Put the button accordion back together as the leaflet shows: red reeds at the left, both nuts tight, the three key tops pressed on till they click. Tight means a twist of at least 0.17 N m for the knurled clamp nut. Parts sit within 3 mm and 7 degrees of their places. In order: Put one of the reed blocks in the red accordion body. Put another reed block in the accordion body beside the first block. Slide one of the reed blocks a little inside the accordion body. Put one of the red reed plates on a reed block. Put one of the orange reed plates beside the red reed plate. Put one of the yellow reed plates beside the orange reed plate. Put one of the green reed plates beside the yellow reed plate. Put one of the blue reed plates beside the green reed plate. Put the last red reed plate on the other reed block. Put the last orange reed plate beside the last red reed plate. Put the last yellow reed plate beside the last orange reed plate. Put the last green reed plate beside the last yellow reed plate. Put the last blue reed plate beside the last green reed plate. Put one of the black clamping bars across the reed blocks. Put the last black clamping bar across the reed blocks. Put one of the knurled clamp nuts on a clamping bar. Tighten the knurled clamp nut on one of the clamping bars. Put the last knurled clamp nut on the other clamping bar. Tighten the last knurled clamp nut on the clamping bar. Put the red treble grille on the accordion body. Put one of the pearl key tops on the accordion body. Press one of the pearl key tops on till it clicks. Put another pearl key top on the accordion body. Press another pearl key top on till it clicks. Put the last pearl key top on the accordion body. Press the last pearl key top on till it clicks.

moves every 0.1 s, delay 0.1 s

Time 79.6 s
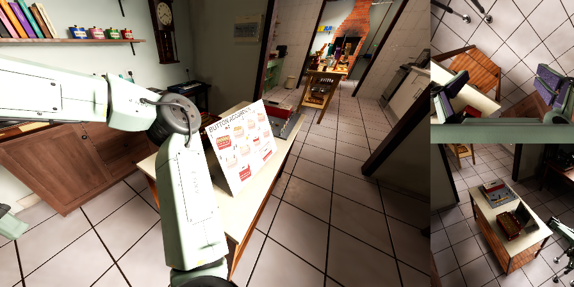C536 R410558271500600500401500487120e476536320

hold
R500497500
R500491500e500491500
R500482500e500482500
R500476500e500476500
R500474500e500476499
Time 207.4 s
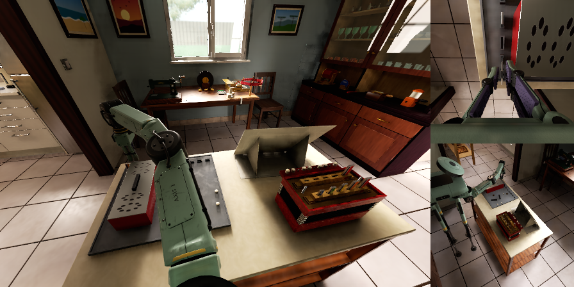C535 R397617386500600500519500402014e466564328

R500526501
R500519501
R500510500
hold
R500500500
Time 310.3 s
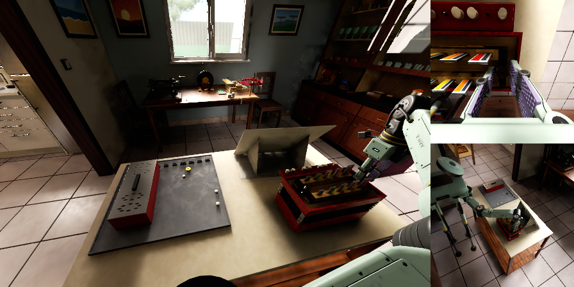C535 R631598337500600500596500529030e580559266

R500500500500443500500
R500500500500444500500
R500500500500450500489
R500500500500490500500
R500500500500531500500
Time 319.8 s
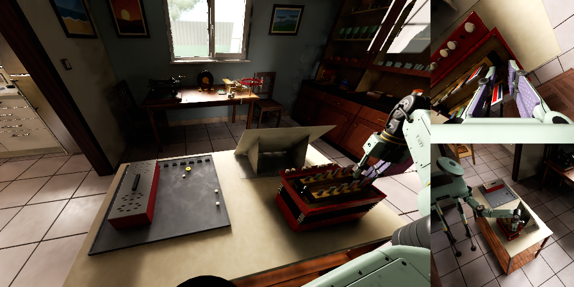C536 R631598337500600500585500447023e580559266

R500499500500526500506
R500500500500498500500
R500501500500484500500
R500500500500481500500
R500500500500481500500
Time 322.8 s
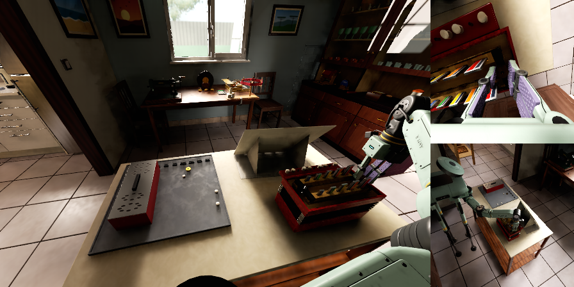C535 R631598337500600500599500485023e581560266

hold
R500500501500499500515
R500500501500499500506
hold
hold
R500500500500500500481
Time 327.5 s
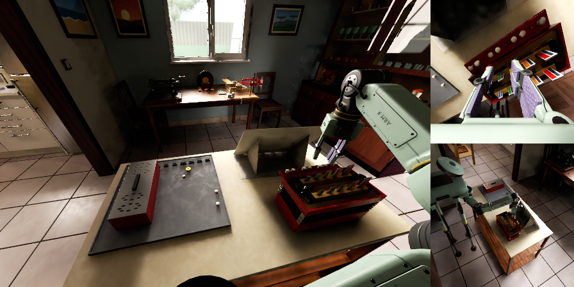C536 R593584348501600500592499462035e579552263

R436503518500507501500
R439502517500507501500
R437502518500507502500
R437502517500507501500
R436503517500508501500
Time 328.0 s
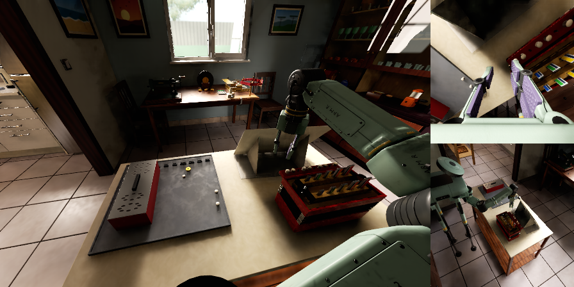C535 R560585357501600500587499450035e575549272

R438505517500508501500
R439507517500507501500
R438511517500507500500
R440516517500507500500e480502533
R441521517501506501500
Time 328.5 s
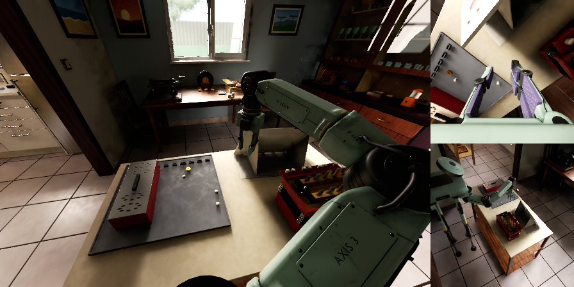C536 R527588367501600499579499439035e566545288

R443525516501506501500
R444528515501506501500
R446530515500505501500
R447532515500505500500
R447533515501505500500
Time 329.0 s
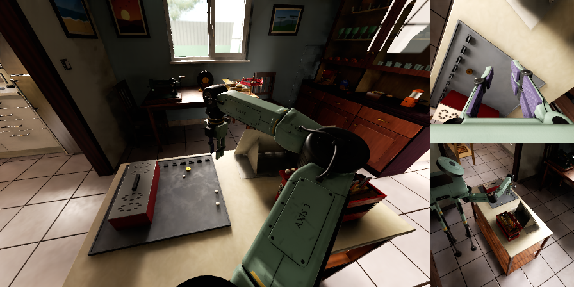C535 R496602375500600499572499430035e553549306

R447533515501504501500
R449532515501504501500
R455533513
R464532510501502500500
R479527506
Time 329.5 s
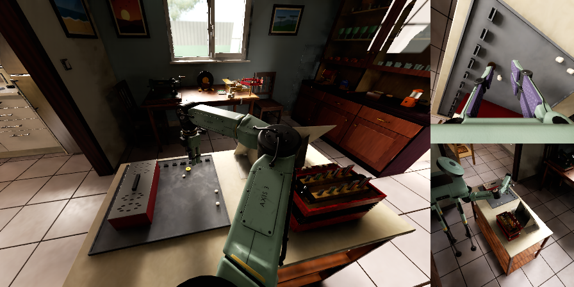C536 R469619383500600499566499425035e536556321

R491520504
R498512501
R499504500
hold
hold
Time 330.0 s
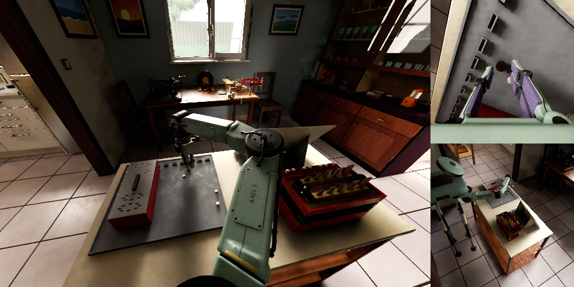C536 R463628384500600500566500425035e531560325

hold
hold
R499509501
R499517502500501500500
R499520502
R499515501
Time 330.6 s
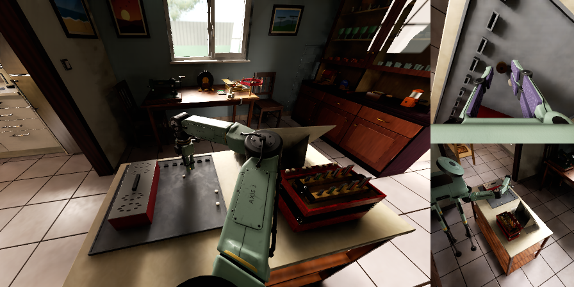C535 R463632385500600500565500424035e531562325

hold
R500502499
hold
R501500500500500500481
hold
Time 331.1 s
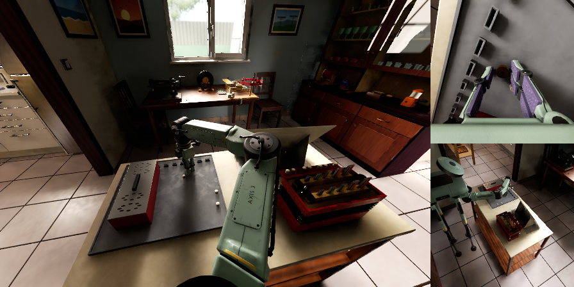C535 R463636385500600500565500424035e531564326

R500500500
hold
hold
hold
hold
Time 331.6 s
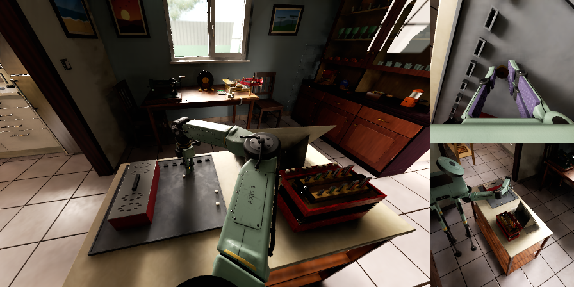C535 R463636385500600500565500424023e531564326

hold
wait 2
R501488500
R504475497
R515466488500502500500e517484488
R529467477500504500500
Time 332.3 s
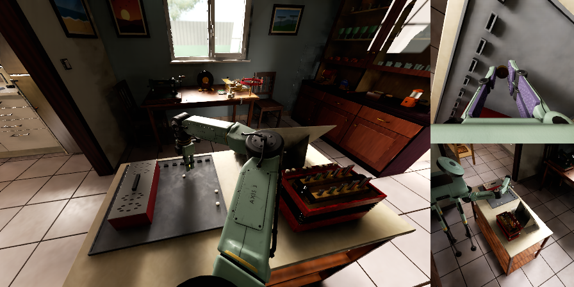C536 R464629384500600500565500424022e531561325

R542473468500506500500
R548478463499508500500
R552480462498509500500e548491459
R554481464498510500500e547503458
R555481465499512500500e543502455
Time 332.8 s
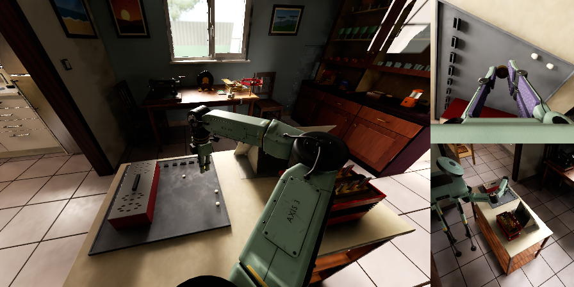C535 R487616366500600501554501416022e553553308

R555481466499512500500
R556480467499513500500
R558480468499513500500
R559480470499513500500
R558481472499513500500
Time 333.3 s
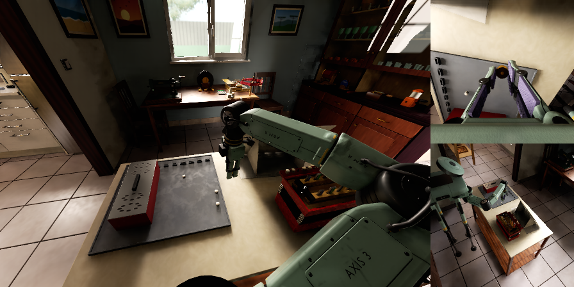C536 R516605349499600501534501406022e572551281

R560481474499513499500
R560481475499513499500e510499454
R561480476499512500500
R561481478499511500500
R561481480499510500500
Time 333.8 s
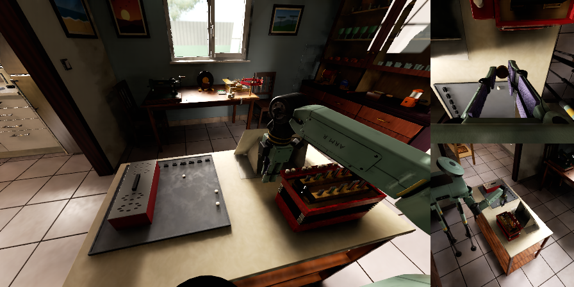C536 R547595336499600501512501401022e579550254

R560483481499509499500e498493470
R552491485500507499500e498495476
R542501489500505499500
R526509494
R511511497
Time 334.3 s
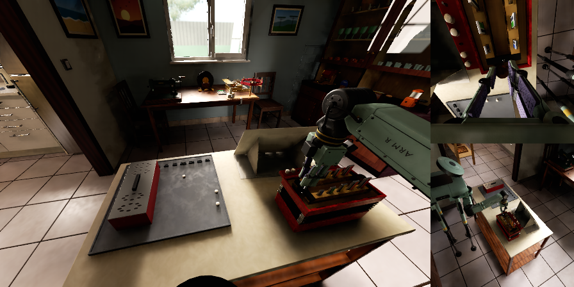C535 R574591327500600500499500400022e579549240

R502508499
hold
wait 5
R501501500500501500500
R501503500
R501505500
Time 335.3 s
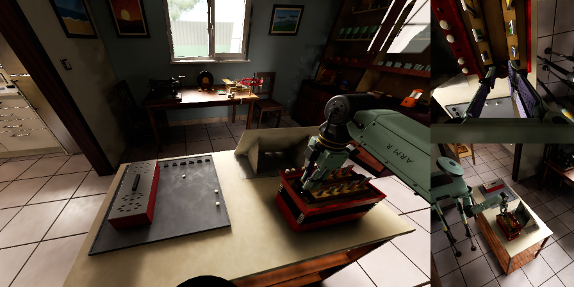C536 R575594327500600500499500400022e580550239

R501505500
R500505500
R500505500
R500505500
hold
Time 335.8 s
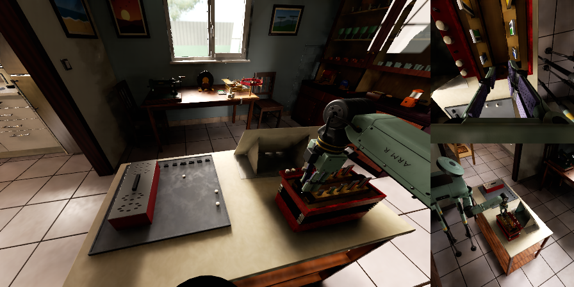C535 R576596327500600500498500400022e580552238

hold
hold
R500500501500521500506
R500500501500542500500
R500499501500551500500e498496499
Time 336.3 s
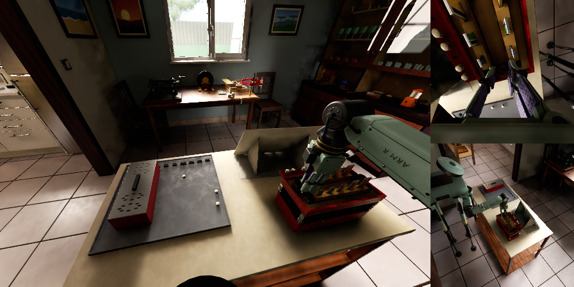C535 R575597327500600500478500402023e580551238

R501499501500552500500e500500500
R501499501500552500500e499498500
R501499501500548500515
R501499501500531500506e498494499
R499499501500511500500
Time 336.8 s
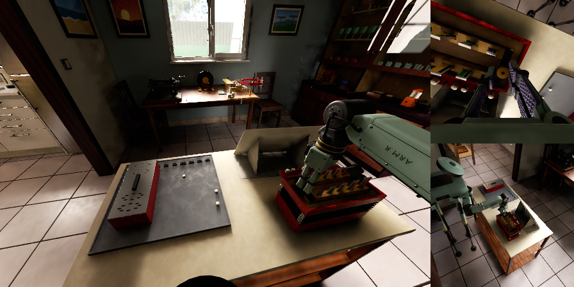C535 R576597327500600500410499456029e579547238

R499500500
R500501500
R500503499
R499505499500496500500
R499504500500479500500
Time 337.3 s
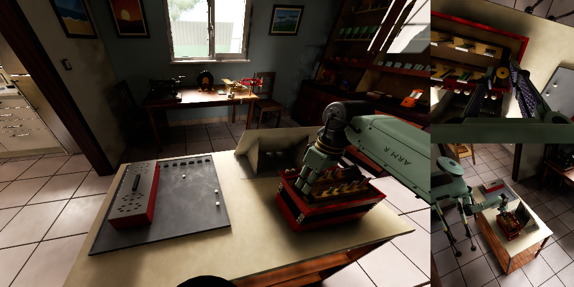C536 R575598327500600500409499459029e579548238

R500501500500460500500
R500500500500450500500
R500500500500448500500
R499500500501448500500
R500500500500455500490
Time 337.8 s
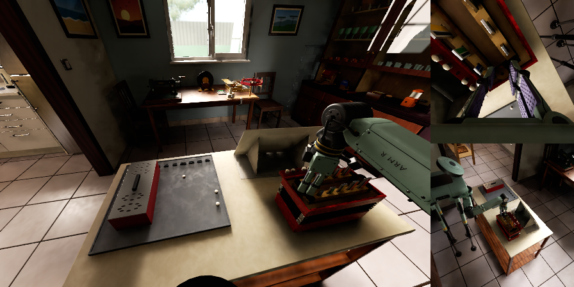C535 R575598327500600500463500407029e581554239

R500500500500491500500e499497500
R500500500500529500500
R500500500500548500500
R500500500500551500500
R500500500500551500500e494486498
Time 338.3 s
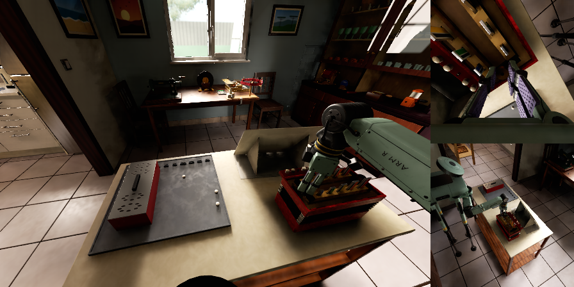C535 R575598327500600500444500417022e580552238

R500500500500545500507e500501501
R500500500500509500500
R499500501500471500500
R500500500500452500500e507519505
R500500500500448500500
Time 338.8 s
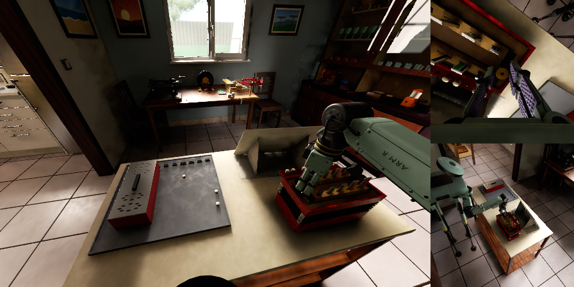C535 R575598327500600500431500428029e581552238

R500500500500448500500e502506502
R500500500500455500490e499497500
R500500500500490499500
R500500500500528500500
R500500500500548500500
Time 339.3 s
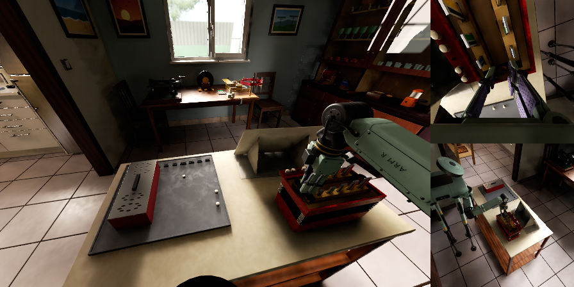C535 R575598327500600500478500402023e582555239

R500500500500552500500
R500500500500552500500e496490499
R500500500500546500514e500500500
R500500500500510500507
R499500500500471500500
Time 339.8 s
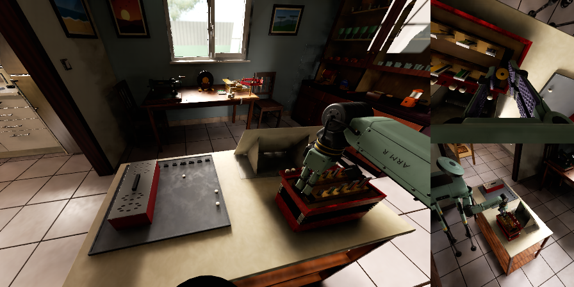C536 R575598327500600500413500451026e579549237

R500500500500452500500
R500500500500448500500
R500500500500447500500
R500500500500455500490e501503501
R500500500500490500500
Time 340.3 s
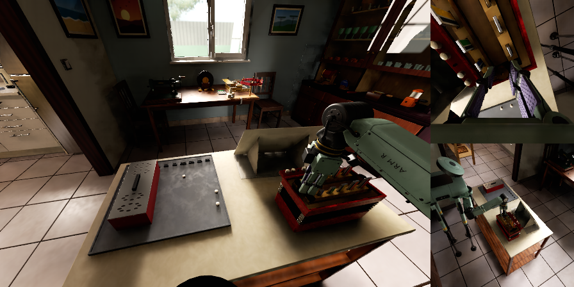C536 R575598327500600500480500402029e582556239

R500500500500528500500
R500500500500548500500
R500500500499552500500
R500500500500552500500e497492499
R500500500500549500500e499498499
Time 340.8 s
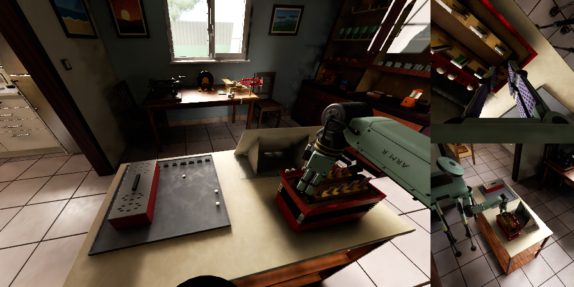C535 R575598327500600500429500429022e580550238

R500500500500530500500
R499500500500512500500
hold
hold
R499500500500478500507
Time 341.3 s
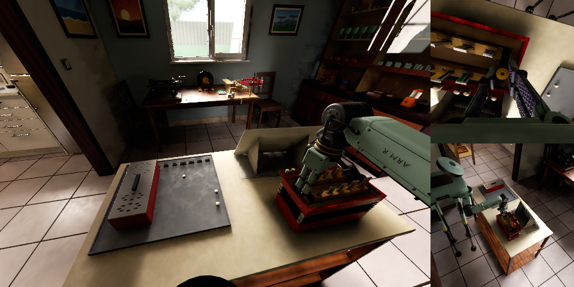C535 R575598327500600500408500460022e579548237

R499500500500457500500
R500500500500449500500
R500500500500448500500
R500500500500448500500
R500500500500456500490e501503501
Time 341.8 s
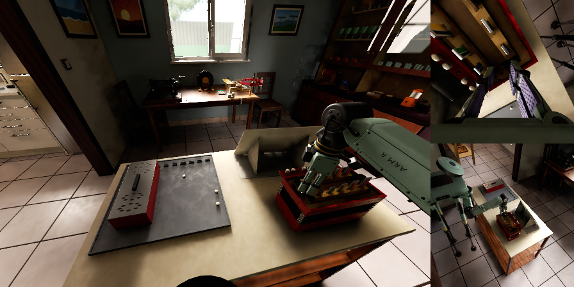C535 R575598327500600500463500407029e581554238

R500500500500491500500
R500500500500529500500e494482497
R500500500500548500500
R500500500500552500500e494484497
R500500499500552500500e499498500
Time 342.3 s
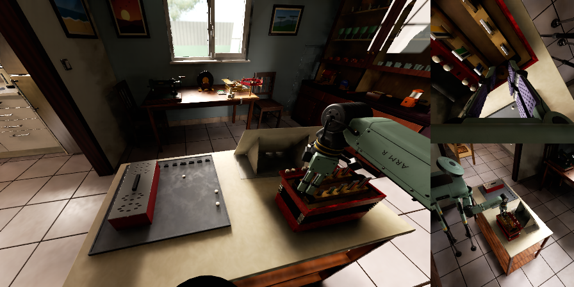C535 R575598327500600500444500417023e580550238

R500500499500545500506
R500500499499510500500
R500499500500471500500
R500500501500452500500e507519504
R500501500500449500500
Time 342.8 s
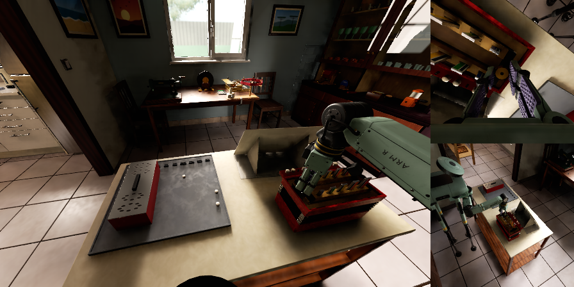C535 R575598327500600500431500428029e580550238

R500500500500449500500
R500499500500455500490e503508502
R500500500500491500500
R500500500500528500500
R500500500500548500500
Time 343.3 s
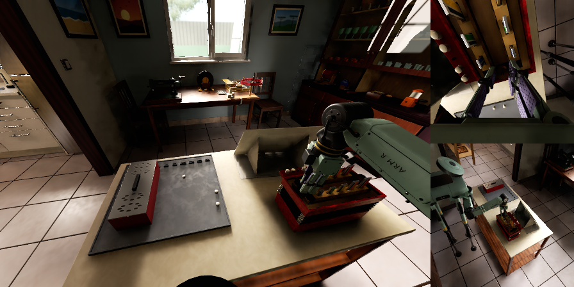C536 R575598327500600500478500402023e582556239

R500500500500553500500
R500500500500553500500
R500500500500545500507e496490499
R500500500500510500500
R499500500500471500500
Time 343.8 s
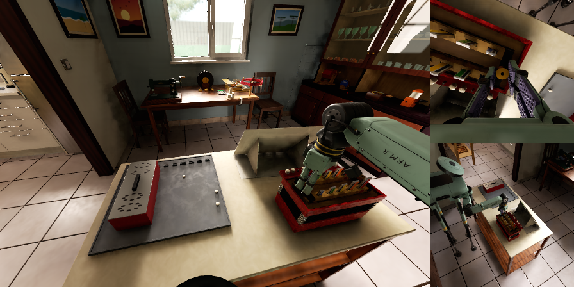C535 R575598327500600500413500451027e579548237

R500500500499452500500
R500500500500448500500
R500500500500448500500e506518504
R500501500500455500489e503510502
R500500500500490500500
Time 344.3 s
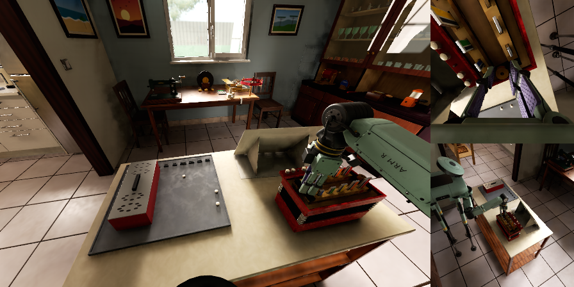C535 R575598327500600500480500402030e582556239

R500500500500528500500
R500500500500548500500
R500500500500552500500
R500500500500552500500e494485498
R500499500500544500515e499497500
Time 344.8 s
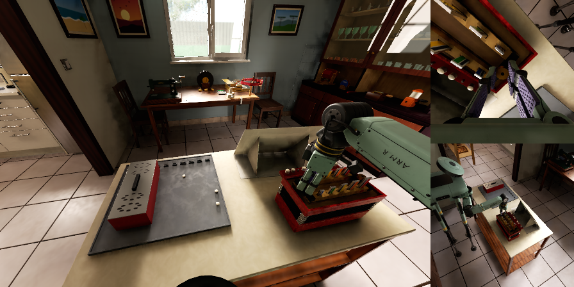C535 R575598327500600500430500429022e580550238

R499499500500510500507e505512502
R499500500500472500500
R500501500500452500500
R501500500500448500500
R501500500500447500500e502506502
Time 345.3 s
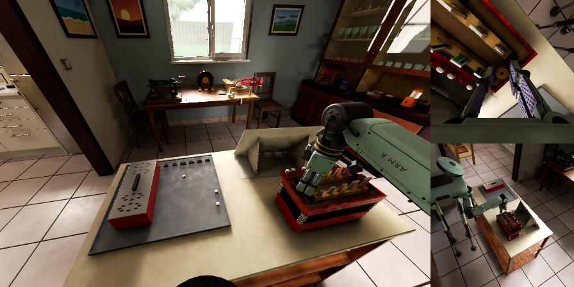C536 R575598327500600500445500416029e581554238

R500500500500455500490e499497500
R500500500500490500500
R499500500500528500500
R500500500500548500500
R500500500499551500500
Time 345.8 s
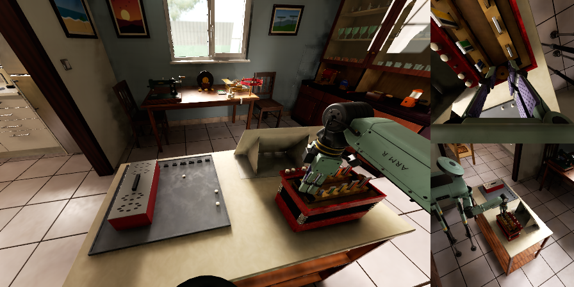C535 R575598327500600500461500408023e581553238

R499500500499553500500e497492499
R499500500500549500500e500500500
R499500500500531500500
R499500500500511500500
hold
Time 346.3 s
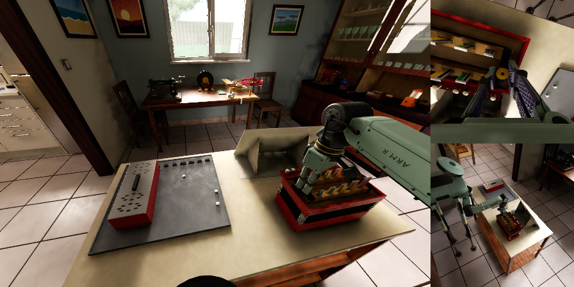C535 R575598327500600500409500459022e579549238

hold
R499500500500478500514
R499500500500457500507e507518503
R499500500500448500500
R500500500500448500500
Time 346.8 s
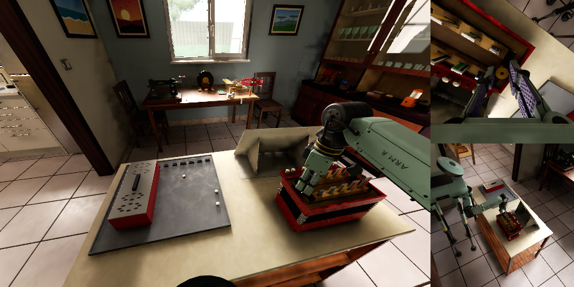C535 R575598327500600500430500428030e580552238

R501500500500448500500
R500500500500456500490e500500500
R500500500500490500500
R500500500500528500500
R500500500500548500500
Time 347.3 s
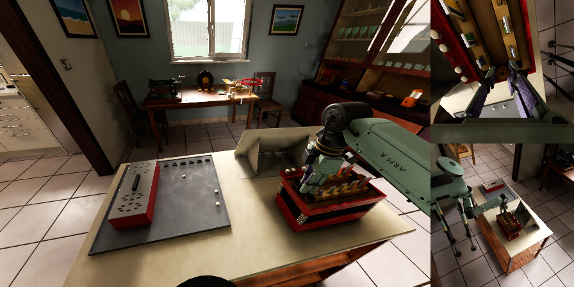C536 R575598327500600500478500402023e582555239

R500500500500553500500
R500500500500552500500e497492498
R500500500500544500514e500500500
R499500500500509500507
R499500500500472500500
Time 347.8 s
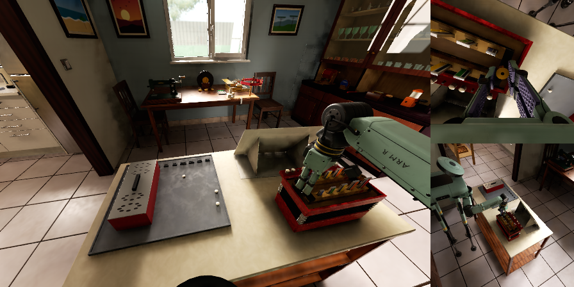C536 R575598327500600500413500451025e580550238

R500500500500452500500
R501500500500447500500
R501500500500449500500
R500500500500455500490e501503501
R500500500500489500500e496488498
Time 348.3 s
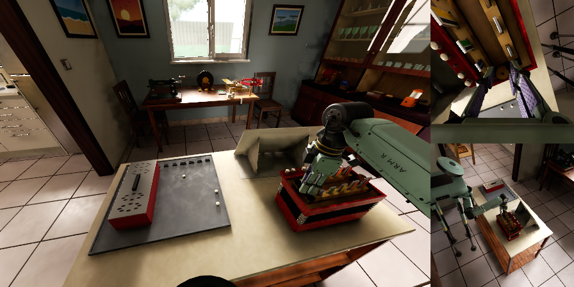C535 R575598327500600500479500402029e582556239

R500500499500528500500
R500500500500548500500
R500500500499552500500e494485498
R500500500500553500497e499497500
R500500500500544500507
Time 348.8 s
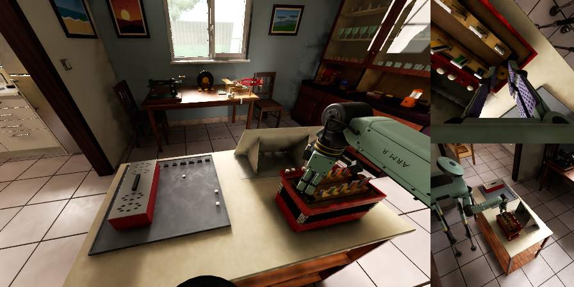C535 R575598327500600500429500429022e579549238

R500499500500510500500
R500499499500472500500e504511502
R500500500500452500500
R500501500500449500500
R499500500500448500500
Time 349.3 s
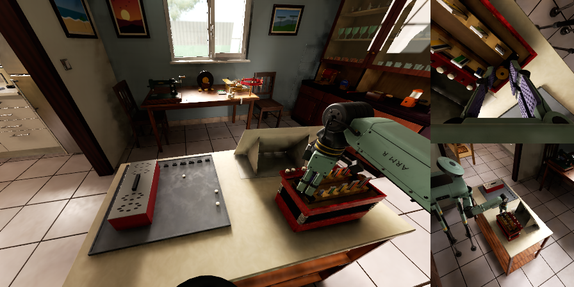C536 R575598327500600500445500416030e581553238

R500500500500455500490
R500500500500491500500e499496500
R500500500500529500500
R500500500500548500500
R500500500500552500500
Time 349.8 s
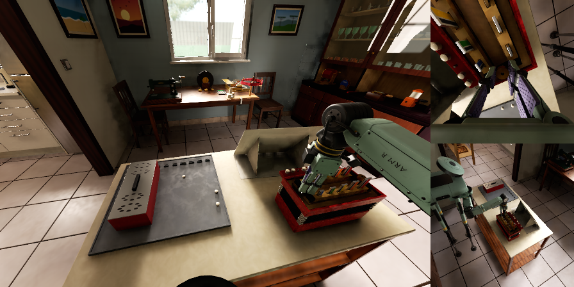C536 R575598327500600500461500408023e581554238

R500500500499552500496e494485498
R500500500499545500514e497493499
R500500500500510500507
R500500500500471500500
R499500500500452500500
